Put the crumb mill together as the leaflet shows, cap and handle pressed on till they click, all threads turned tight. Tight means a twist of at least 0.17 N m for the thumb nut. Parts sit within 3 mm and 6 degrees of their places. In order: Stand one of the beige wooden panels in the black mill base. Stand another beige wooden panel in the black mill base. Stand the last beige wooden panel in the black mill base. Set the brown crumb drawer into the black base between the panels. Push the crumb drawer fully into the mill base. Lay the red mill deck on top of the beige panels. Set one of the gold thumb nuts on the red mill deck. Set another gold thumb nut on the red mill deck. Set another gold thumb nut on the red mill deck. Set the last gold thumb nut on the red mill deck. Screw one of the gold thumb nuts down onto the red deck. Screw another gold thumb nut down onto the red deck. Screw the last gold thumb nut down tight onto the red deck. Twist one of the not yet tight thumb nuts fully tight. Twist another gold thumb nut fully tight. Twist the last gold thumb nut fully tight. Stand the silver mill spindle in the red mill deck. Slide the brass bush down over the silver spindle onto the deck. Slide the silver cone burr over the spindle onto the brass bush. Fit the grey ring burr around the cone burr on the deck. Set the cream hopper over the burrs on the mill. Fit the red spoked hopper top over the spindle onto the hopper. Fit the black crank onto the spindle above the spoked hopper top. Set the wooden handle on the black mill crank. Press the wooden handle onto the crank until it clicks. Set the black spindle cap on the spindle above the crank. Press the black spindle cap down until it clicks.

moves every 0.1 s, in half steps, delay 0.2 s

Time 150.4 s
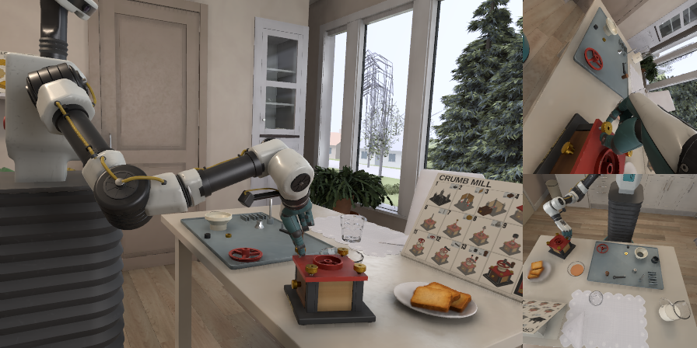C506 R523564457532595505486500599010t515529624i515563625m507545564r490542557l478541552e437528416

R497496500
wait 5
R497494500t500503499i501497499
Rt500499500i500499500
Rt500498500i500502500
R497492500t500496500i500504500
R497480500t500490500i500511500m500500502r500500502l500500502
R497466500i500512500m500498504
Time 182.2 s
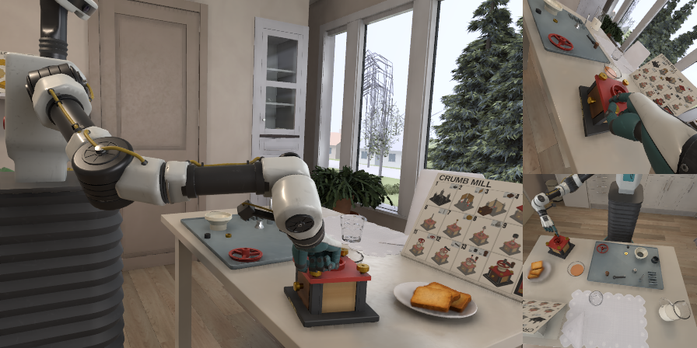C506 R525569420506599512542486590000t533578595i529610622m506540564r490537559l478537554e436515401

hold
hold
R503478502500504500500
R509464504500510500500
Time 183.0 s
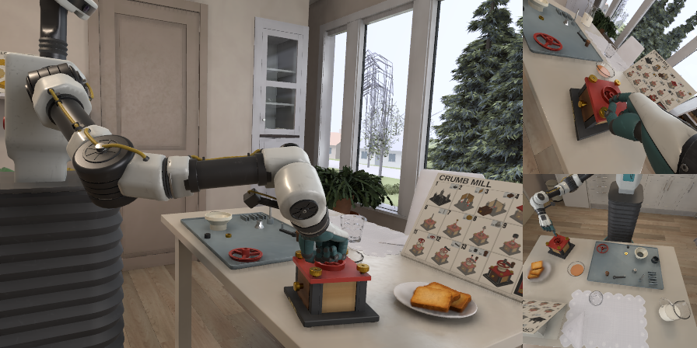C506 R529564421507599512551486585000t533578595i529610622m506540564r490537559l478537554e436514401

R548484519498536499500
R548486519501536498500
R543496515501532498500
R532510513498526499500
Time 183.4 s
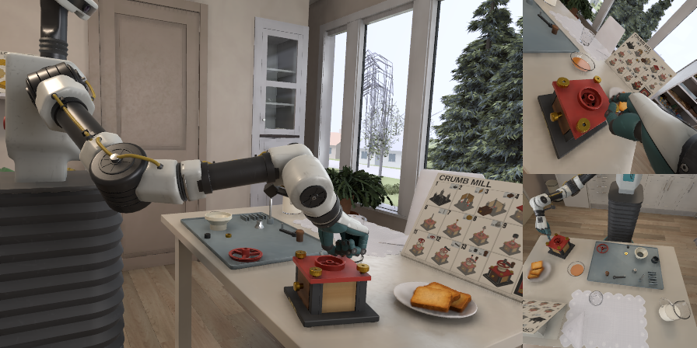C506 R540562425509599509571487569000t533578595i529610622m506540564r490537559l478537554e440518408

R517526507498516499500
R505536503
R497526500
hold
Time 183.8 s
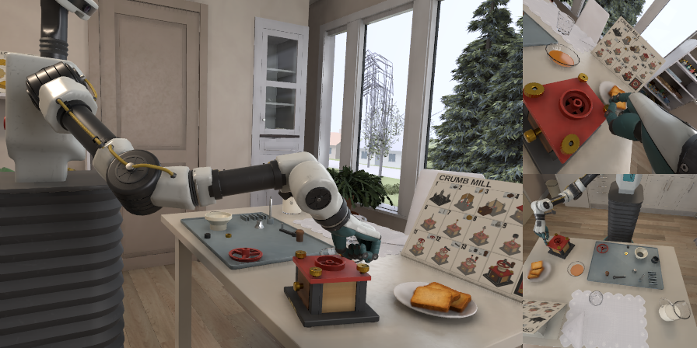C506 R547566427511599508581487557000t533578595i529610622m506540564r490537559l478537554e443521416

hold
hold
R497494481
R492492463i501500500
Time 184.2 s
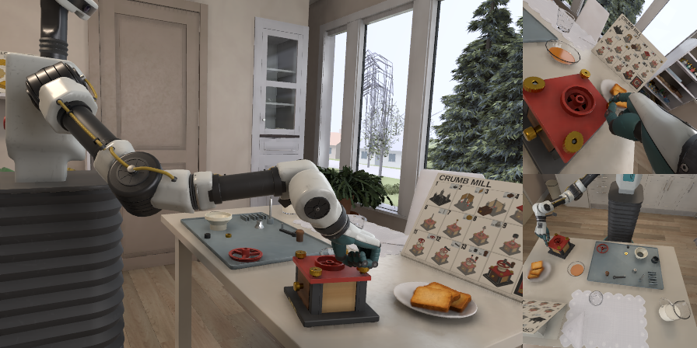C506 R547568427511599508581486557000t533578595i529611621m506540564r490537559l478537554e443522417

R479492456
R465496466
R455496488
R455496512i502492503
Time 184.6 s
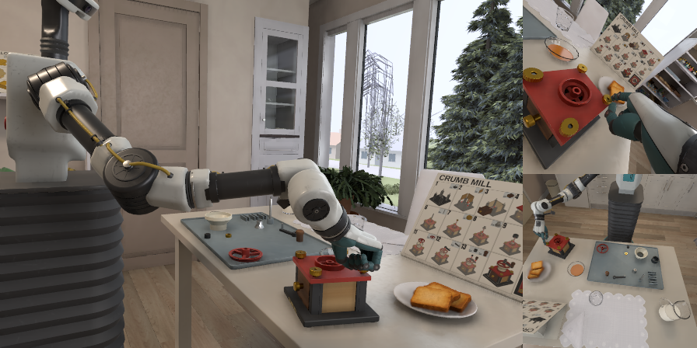C506 R545568420512599508581486556000t533578595i528618618m506540564r490537559l478537554e442520413

R466496535i503494502
R485496546i502496501
R509496540i500499500
R527498528i500501499
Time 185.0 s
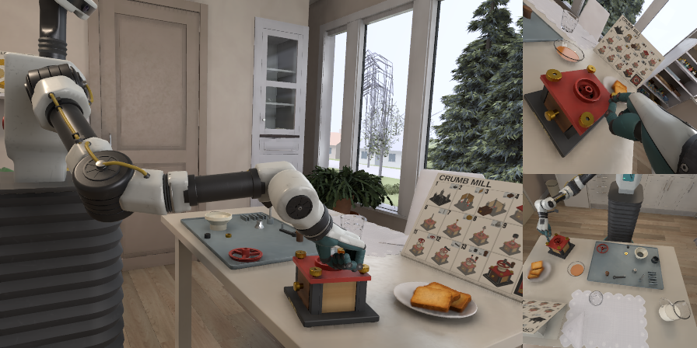C506 R538568423512599508581486556000t533578595i529609622m506540564r490537559l478537554e434521404

R534498507
R532496489
R521494471i498500500
R506496460i497499501
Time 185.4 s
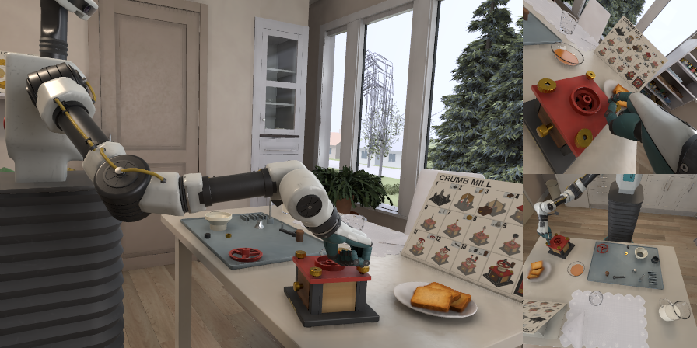C506 R544568427511599508581486557000t533578595i531610621m506540564r490537559l478537554e439523412

R487496456i496499501
R469496464i496493504
R454496485i498490505
R453496511
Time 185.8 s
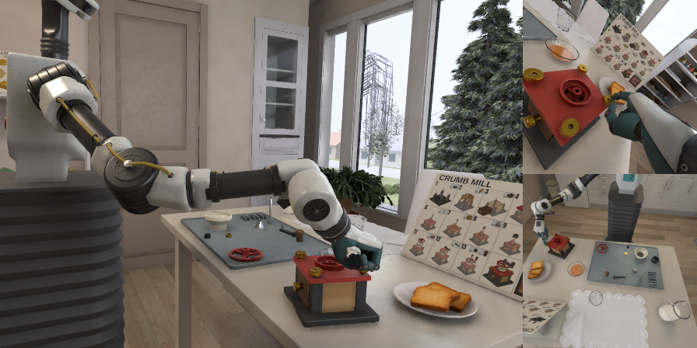C506 R545568421511599508581486557000t533578595i528618618m506540564r490537559l478537554e443520414

R466496535i501494502
R485496543i502499500
R510498539i502502499
R528498527
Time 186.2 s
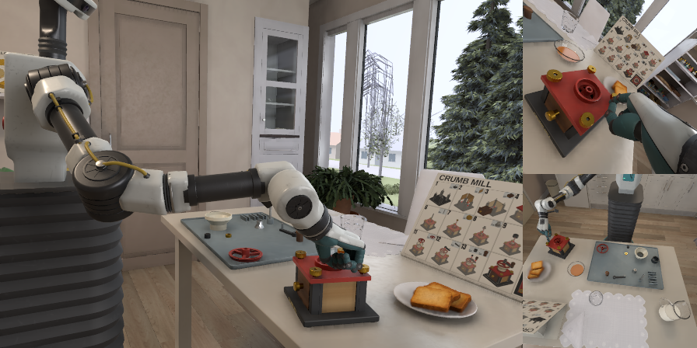C506 R538568423512599508581486557000t533578595i527607623m506540564r490537559l478537554e434521404

R534496507
R532496489
R521496471
R508496461
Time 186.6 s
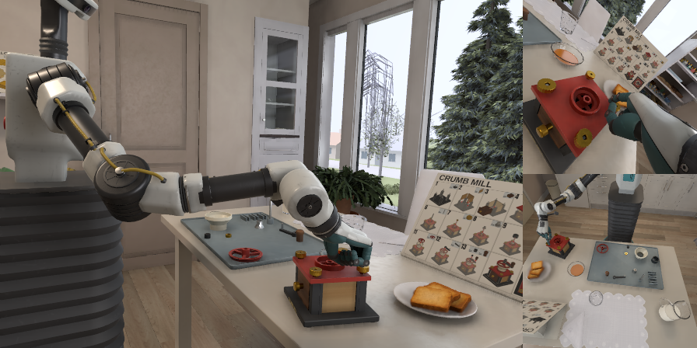C506 R544568427511599508581486557000t533578595i531610622m506540564r490537559l478537554e439523412

R485496458i496498501
R468496463i496493503
R454498485i498491503
R453498511i500491503
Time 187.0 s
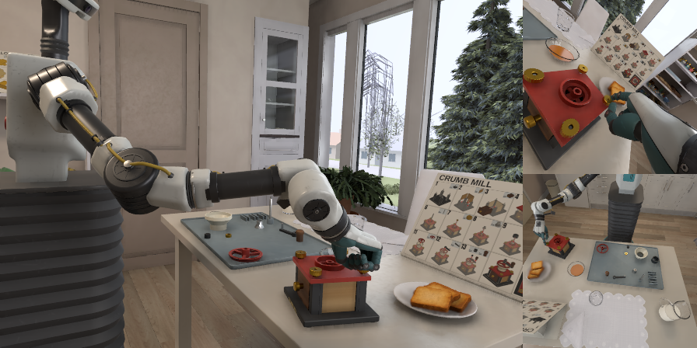C506 R545568421512599508581486557000t533578595i528619618m506540564r490537559l478537554e443520414

R466496535i501494502
R485496543i503497501
R510498539i502500500
R526498526i502502500
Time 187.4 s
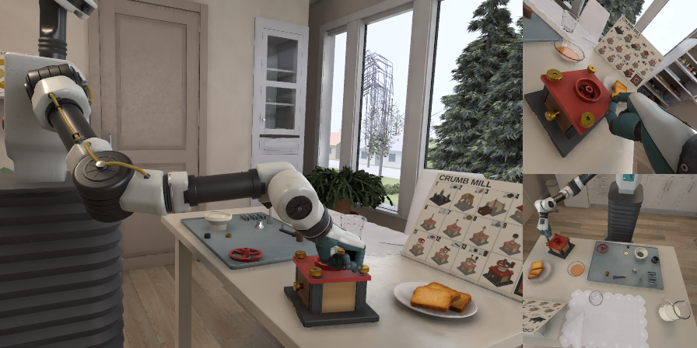C506 R538568422512599508581486556000t533578595i526609621m506540564r490537559l478537554e434521404

R534496507
R532496489
R521496473
R506496460i497500500
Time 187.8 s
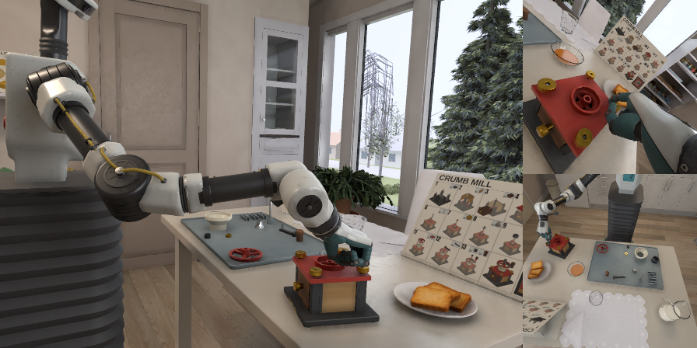C506 R544568427511599508581486557000t533578595i531609622m506540564r490537559l478537554e439523412

R487496456i496497501
R469496461i495494503
R454498485i497490504
R453496511i500489504
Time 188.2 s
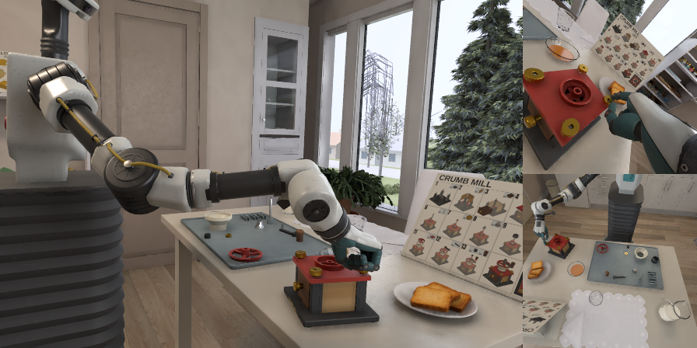C506 R545568421512599508581486557000t533578595i528619618m506540564r490537559l478537554e443520414

R466496535i501494502
R486496541i503499500
R508498537i502502500
R526498526i502502499
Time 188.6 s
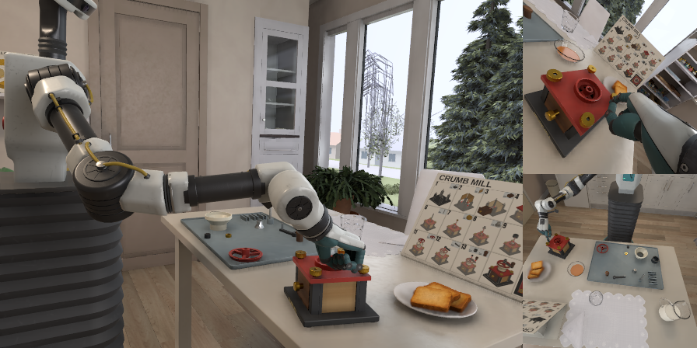C506 R538568423512599508581486557000t533578595i526607622m506540564r490537559l478537554e434521405

R534496507
R532496489
R521494473i499501500
R508496461
